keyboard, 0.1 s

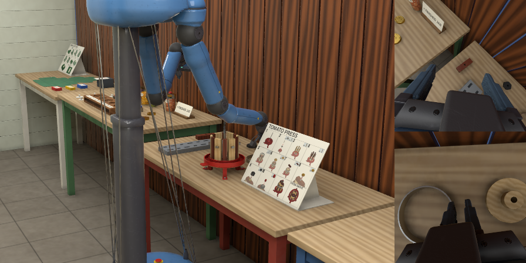R 386 849 2879, 39 86 32, 63 0 -78, 20. L -54 526 3305, 26 74 62, 92 0 -39, 94. Base. Camera 1673, 0 25 97, 100 0 0

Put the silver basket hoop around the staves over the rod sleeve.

R> x20 L> d2 f2 s2 x40
